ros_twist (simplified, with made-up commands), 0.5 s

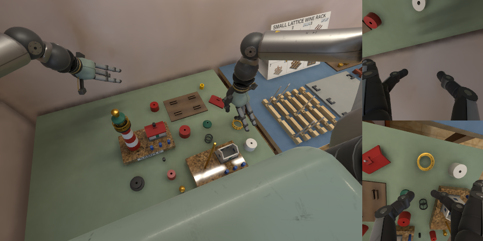R 438 -392 927, -8 -2 -100, -97 -25 9, 34, tips 0 -27 145, 23 101 130, 0 25 147, -23 102 129. L 763 115 1031, 51 -24 -83, 39 92 -2, 61, tips 0 40 145, 23 -98 133, 0 -39 147, -23 -96 135. Base. Head -21 57. Camera 121 -26 1532, 50 -19 -84, -36 -93 0

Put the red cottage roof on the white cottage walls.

right_twist: {linear: {x: 0.153, y: -0.046, z: -0.033}, angular: {x: 0.00, y: -0.02, z: -1.35}}
right_gripper: {position: 0.034}
right_thumb: {thumb_x: 0.000, thumb_y: 0.000, thumb_z: 0.000}
right_index: {index_x: 0.000, index_y: 0.001, index_z: -0.002}
right_middle: {middle_x: 0.000, middle_y: 0.000, middle_z: 0.000}
right_ring: {ring_x: 0.000, ring_y: 0.000, ring_z: 0.000}
left_twist: {linear: {x: 0.000, y: 0.000, z: 0.000}, angular: {x: 0.00, y: 0.00, z: 0.00}}
left_gripper: {position: 0.061}
left_thumb: {thumb_x: 0.000, thumb_y: 0.000, thumb_z: 0.000}
left_index: {index_x: 0.000, index_y: 0.000, index_z: 0.000}
left_middle: {middle_x: 0.000, middle_y: 0.000, middle_z: 0.000}
left_ring: {ring_x: 0.000, ring_y: 0.000, ring_z: 0.000}
cmd_vel: {linear: {x: 0.000, y: 0.000}, angular: {z: 0.000}}
head: {pan: 0.00, tilt: 0.00}
